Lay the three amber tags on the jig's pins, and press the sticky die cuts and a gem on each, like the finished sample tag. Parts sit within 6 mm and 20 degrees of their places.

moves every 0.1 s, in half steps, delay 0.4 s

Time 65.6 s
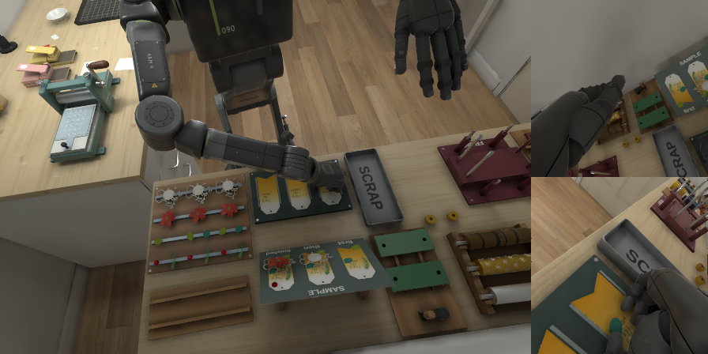C560 R529688346499600500596500528016t517525606i517568607m506543574r490540566l478539559e435612348 L554588353500600500472500596027t559400577i527363604m505353609r483361604l461382591e600573425

Lt494503499i500500499m500500486l505504473
Rt499501500 Lt498502500i500500499m500500496l500500493
Li500498498m500500498r500500498l500500498
Lt500502500r500499499
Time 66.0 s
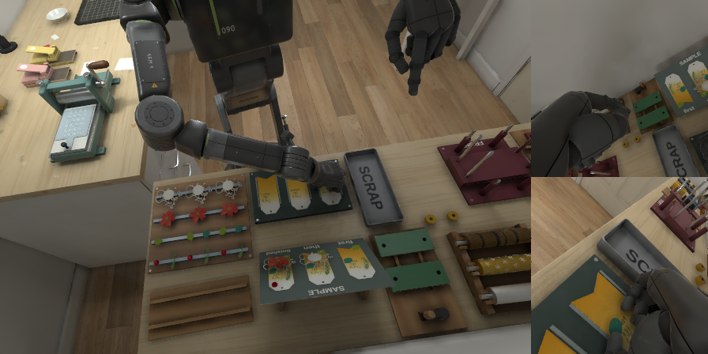C560 R529688346499600500596500528016t517525606i517568607m506543574r490540566l478539559e435612348 L554588353500600500472500596000t536419595i529390622m506460572r490464573l478463572e600573425

L491502500500504500500i501496498l500500498
L486506499502508499500l500500498e500514491
L482512496501512497500l500499499e497518486
L477516494501514497500e495520482
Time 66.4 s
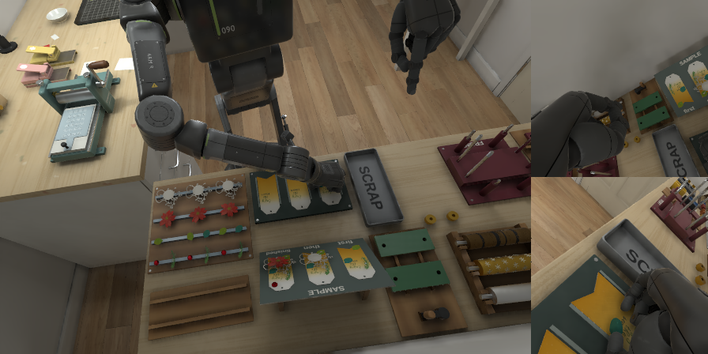C560 R529688346499600500596500528015t517525606i517568607m506543574r490540566l478539559e435612348 L554588353500600500472500596000t533422595i528393624m506460564r490463559l478463557e600573425

L471520493501518497500e497528481
L467524493501522497500e496534480
Rt501500500 L462528493500524500500e492538477
Rt501500501e502496499 L459532495500528500500e491548475
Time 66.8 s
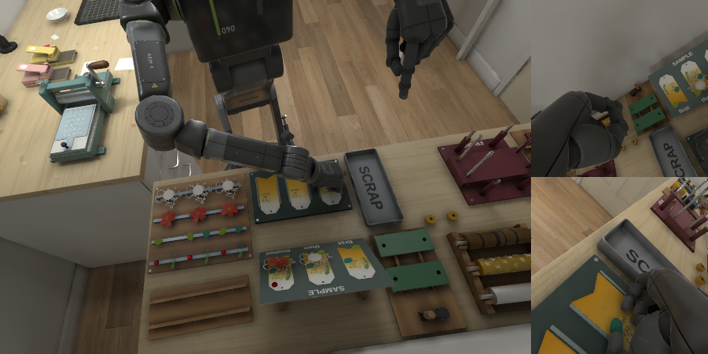C560 R529688346499600500596500528015t516525606i517568607m506543574r490540566l478539559e435612348 L552591352501600501478500598000t533422594i529393624m506460564r490462559l478463555e600575423

L457534496500530500500e488554474
L454536495498532501500e487562475
L452540496496532502500e482570475
L452540499496532505500e480578479
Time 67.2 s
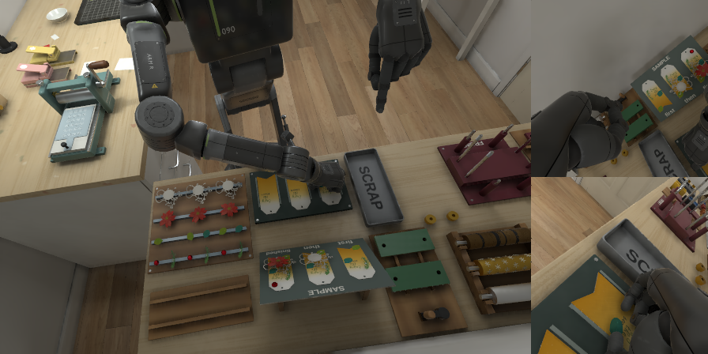C560 R529688346499600500596500528015t517526606i517568607m506543574r490540566l478539559e435612348 L545597350502600501494499600000t533422594i529393624m506460564r490462559l478462555e599581419

Rt500500499 L453540501492532507500e480584488
L458540502491530509500e473588492
Rt500499499 L462540505491530509500e472592499
L464540506490526510500e467594506
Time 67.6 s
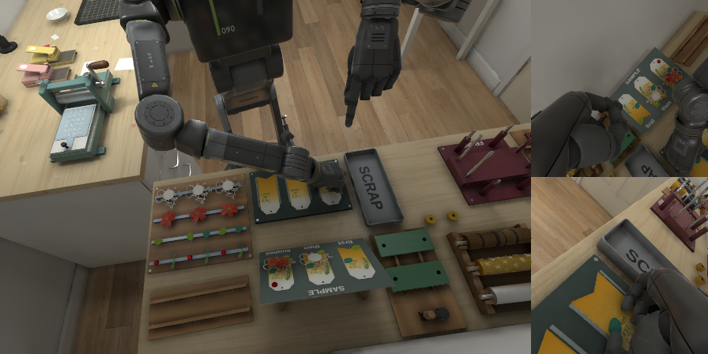C560 R529688346499600500596500528015t517525607i517568607m506543574r490540566l478539559e435611348 L536605349501600499518501598000t533422594i529393624m506460564r490462559l478462555e596594413

L469540505488524511500e465594514
L477540508488520511500e460598524
L487544509486514512500e454600534
L494544510486510512500e452594542
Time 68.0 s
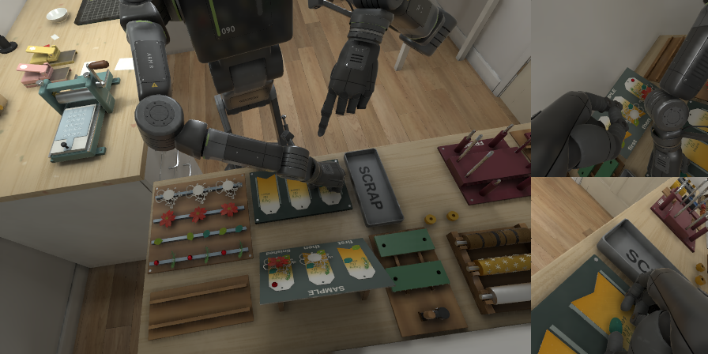C560 R529688346499600500596500528016t517525606i517568607m506543574r490540566l478539559e435611348 L527614349494600493539509592000t533422594i529393624m506460564r490462559l478462555e590613411

L501546511488506511500e451590549
L509546513489502508500e451582556
Rt499501501 L517550516489498508500e448576564
L525552521489496506500e447568570
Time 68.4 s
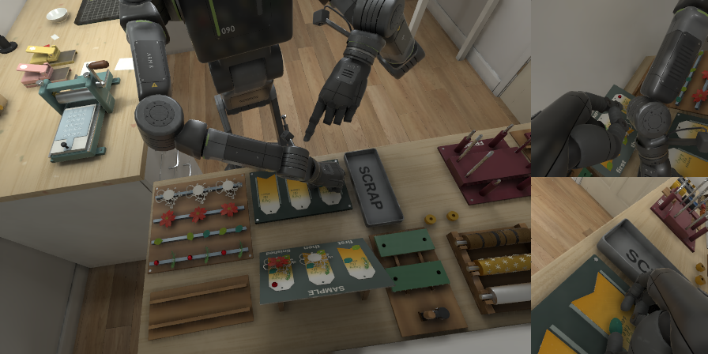C560 R529688346499600500596500528016t517525606i517568607m506543574r490540566l478539559e435611348 L523623350483597485549521585000t533422594i529393624m506460564r490462559l478462555e582633416

L529556525493492504500e446562572
L533558528496490500500e446552572
L537560530496488497500e449542573
L537558535498486496500e451534574
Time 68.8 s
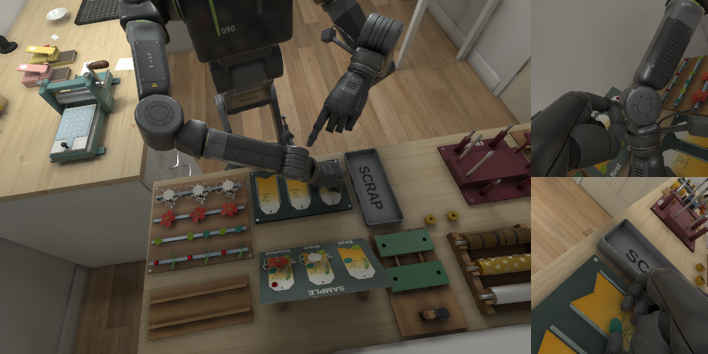C560 R529688346500600500596500528016t517525607i517568607m506543574r490540566l478539559e435611348 L526633352476594477548532582000t533422594i529393624m506460564r490462559l478462555e572651428

Rt500500499 L536556537500486496500e454528570
L537552539502488495500e455520565
L535548540503488494500e460514560
Rt501500500 L531544540503488494500e464510556
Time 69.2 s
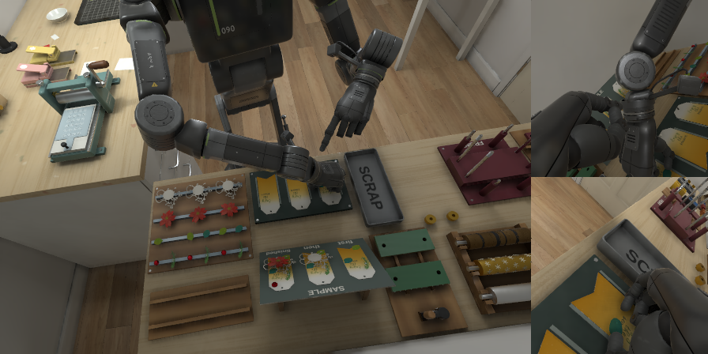C560 R529688346500600500596500528015t516525607i517568607m506543574r490540566l478539559e435611348 L534646358478593472541535584000t533422594i529393624m506460564r490462559l478462555e560662444

L528540539505490493500e467506549
L524534537505492493500e473502542
Rt500499500 L521526530503494494500e480500534
L514520522503494494500e485502526
